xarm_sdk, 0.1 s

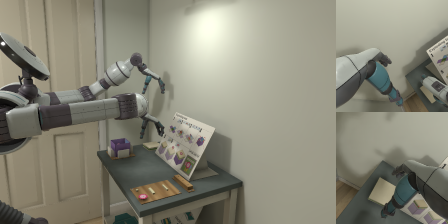R 827 298 895, 1 0 -100, 99 15 1, 119, tips 22 -14 152, 34 130 153, 9 130 154. L 874 411 1179, 0 0 -100, -100 0 0, 119, tips 22 14 152, 30 -130 154, 6 -130 154. Base. Camera 351 -1244 1400, 35 91 -21, 93 -36 2
right.set_servo_cartesian([826.8, 298.4, 894.5, 179.2, -0.1, 98.8])
right.set_gripper_position(850)
right.move_thumb(21.8, -13.9, 151.5)
right.move_index(33.6, 129.5, 153.4)
right.move_middle(9.0, 130.5, 154.2)
left.set_servo_cartesian([873.8, 410.6, 1178.5, -179.8, 0.0, -89.9])
left.set_gripper_position(850)
left.move_thumb(21.6, 13.6, 151.9)
left.move_index(29.9, -129.6, 153.6)
left.move_middle(5.8, -130.2, 154.5)
base.move(0.0, 0.0, 0.0)

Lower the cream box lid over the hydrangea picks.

right.set_servo_cartesian([836.8, 300.3, 876.5, 178.8, 0.0, 98.9])
right.move_index(33.2, 129.7, 153.6)
right.move_middle(9.1, 130.8, 154.1)
left.set_servo_cartesian([873.8, 410.4, 1178.5, -179.8, 0.0, -90.0])
